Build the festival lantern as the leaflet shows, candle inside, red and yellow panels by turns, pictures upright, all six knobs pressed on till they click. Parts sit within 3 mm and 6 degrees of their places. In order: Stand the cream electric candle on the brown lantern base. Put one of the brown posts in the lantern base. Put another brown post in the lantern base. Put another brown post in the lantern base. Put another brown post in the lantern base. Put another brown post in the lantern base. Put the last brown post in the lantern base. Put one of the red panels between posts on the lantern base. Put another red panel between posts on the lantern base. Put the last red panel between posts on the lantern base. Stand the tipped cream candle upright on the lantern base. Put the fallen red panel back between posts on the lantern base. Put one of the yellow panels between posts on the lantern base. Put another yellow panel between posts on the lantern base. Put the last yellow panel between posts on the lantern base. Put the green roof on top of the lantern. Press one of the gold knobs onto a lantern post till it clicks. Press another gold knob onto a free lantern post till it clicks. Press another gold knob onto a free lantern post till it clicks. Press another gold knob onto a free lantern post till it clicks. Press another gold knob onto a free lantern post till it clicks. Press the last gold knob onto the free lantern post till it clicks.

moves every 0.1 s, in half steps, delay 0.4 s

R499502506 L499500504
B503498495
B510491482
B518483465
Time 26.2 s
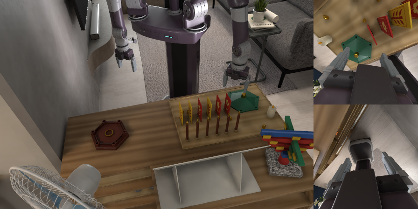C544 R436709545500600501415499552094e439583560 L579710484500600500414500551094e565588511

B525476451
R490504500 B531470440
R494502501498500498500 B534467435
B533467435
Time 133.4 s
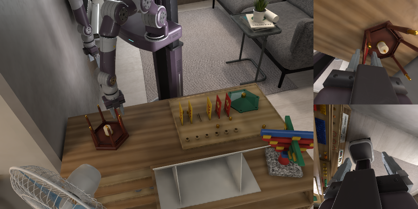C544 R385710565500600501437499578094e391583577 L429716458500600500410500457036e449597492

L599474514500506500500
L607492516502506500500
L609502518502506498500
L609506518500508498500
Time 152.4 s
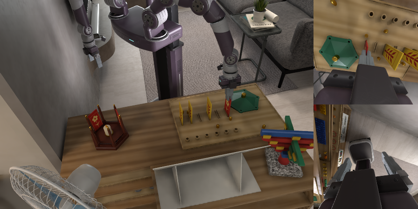C544 R385710565500600501437499578094e391583577 L571719474502599483401500484003e538604510

L497430506
L491406507500502500500
L472400508500506500500
L452406510502510502500
L431418513502514502500
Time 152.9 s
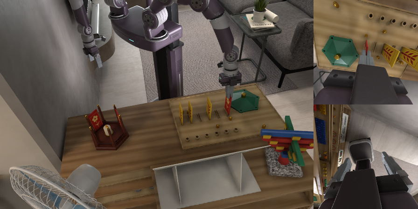C544 R385710565500600501437499578094e391583577 L571711474503598483401500484003e536597512

L417432515500518502500
L402446514500524502500
L394458513501528504500
L391470508501532504500
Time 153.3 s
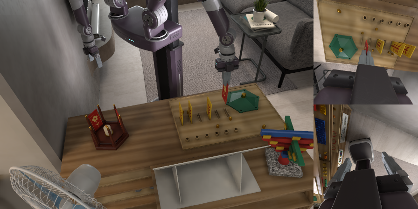C544 R385710565500600501437499578094e391583577 L563692475503598483401501488003e528584516

L390478506500536502500
L392484505500538502500
L396488501499538504500
L401490498499540504500
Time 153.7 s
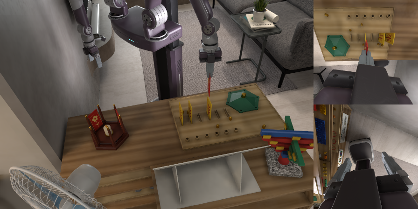C544 R385710565500600501437499578094e391583577 L542681477500598483400501507003e513572522

L407494497500540502500
Re506506491 L412494496500540502500e479494470
L414494492500540502500
L417496488499540504500
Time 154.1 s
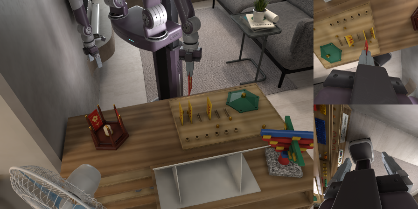C544 R385710565500600501437499578094e391583577 L519678477495599484406501534003e500566526

L417496488499538504500
L417494486500538502500
L415494484500540502500
L412494480500540502500
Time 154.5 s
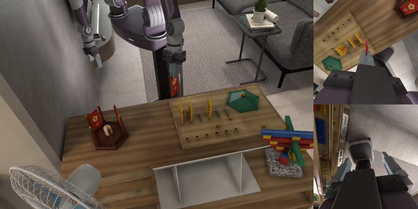C544 R385710565500600501437499578094e391583577 L498676474490599487422501563003e492563525

L411494473500540502500
L408496471499540504500
L402496466499538504500
L397496461500536502500
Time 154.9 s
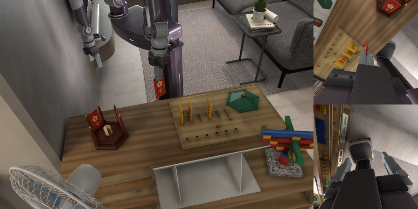C544 R385710565500600501437499578094e391583577 L482675471487599490440500580003e487563524

L396498457500536502500
L398498453499532504500
L401500449497528504500
L402502445498526502500
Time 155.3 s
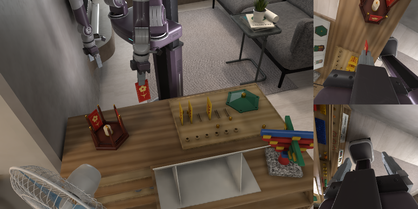C544 R385709565500600501437499578094e391583577 L461674463485599495465500594003e480565517

L404504442498522502500
L406510440500520502500
L413514439500518502500
L428520448498514502500
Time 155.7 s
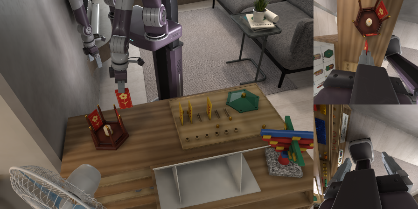C544 R385709565500600501437499578094e391583577 L440674452483599498488500599003e470571508

L444526460498510502500
L453530466498508502500
L469558479
L487592496
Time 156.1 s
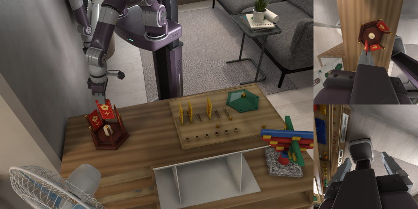C544 R385710565500600501437499578094e391583577 L420676438483599502502499600003e459582496

L499618508
L507626509502500502500
L502584500
L501554504
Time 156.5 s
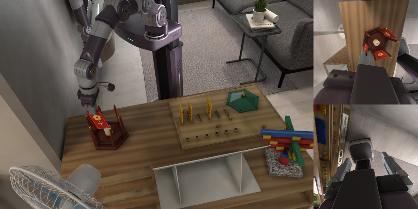C544 R385709566500600500437499578094e391583577 L411686431483599501507501600003e451597487

L501532504
L501524504
L502516502
L500510500
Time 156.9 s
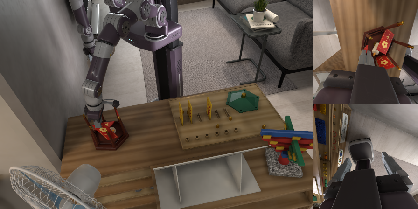C544 R385709565500600501437499578094e392583577 L411706431483598503506498600003e450609483

hold
hold
L502500502
hold
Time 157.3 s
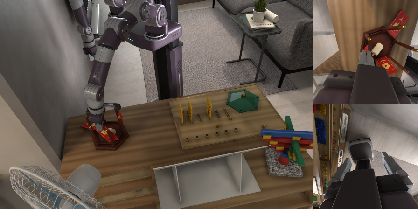C544 R385709565500600501437499578094e391583577 L411710432483598503506498600003e449612483

hold
hold
hold
hold
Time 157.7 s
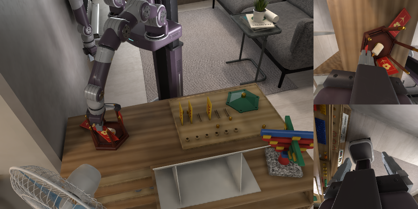C544 R385709565500600501437499578094e391583577 L411710432483598503506498600003e449612483

L501500504
L501500508
L502498511
L502498512
L502498514
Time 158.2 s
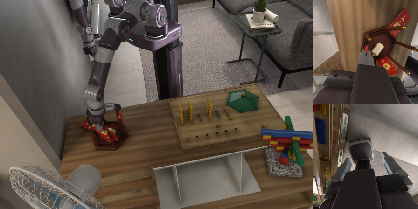C544 R385709565500600501437499578094e391583577 L411710432483598503506498600003e449612483

L502498514
hold
hold
hold
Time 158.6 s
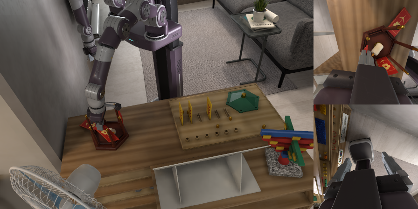C544 R385709565500600501437499578094e391583577 L412711433482598501506500600003e449611484

Re511510498 L502496511
L501494516
L501492518
L502494514500500502500
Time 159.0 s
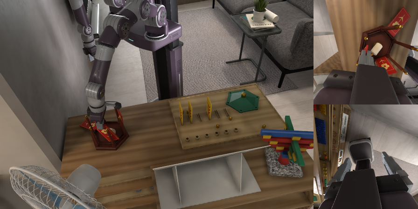C544 R385709565500600501437499578094e391583577 L412710434483598501507500600003e449610484

L500500512501500508500
L497500508501500516500
L495498505501500518500
L497500506501500518500
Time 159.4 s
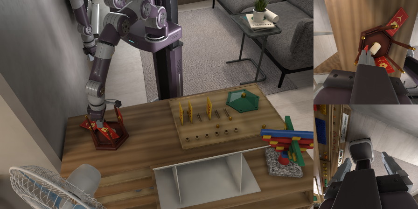C544 R385709565500600501437499578094e393583579 L412709436482598501507500600003e449608486

L497500506501500518500
L497498506501500518500
L497498506501500518500
L497500506501500518500
